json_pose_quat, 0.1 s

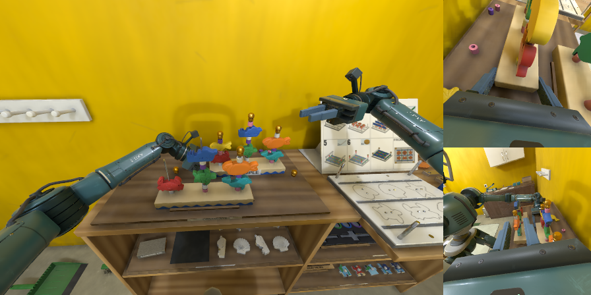R 511 -271 272, -14 98 -15, 99 15 0, 27. L 592 5 32, 2 -82 -57, -100 -2 0, 80. Base. Camera 120 -5 409, 85 -4 -52, -5 -100 0
{"right": {"position": [0.511, -0.271, 0.272], "rotation": [0.493, -0.496, -0.575, -0.426], "gripper": 0.027}, "left": {"position": [0.592, 0.005, 0.032], "rotation": [0.324, 0.633, -0.620, 0.332], "gripper": 0.080}, "base": [0.000, 0.000, 0.000]}

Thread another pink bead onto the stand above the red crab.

{"right": {"position": [0.510, -0.271, 0.272]}, "left": {"position": [0.586, 0.004, 0.032], "rotation": [0.330, 0.619, -0.634, 0.325], "gripper": 0.070}}
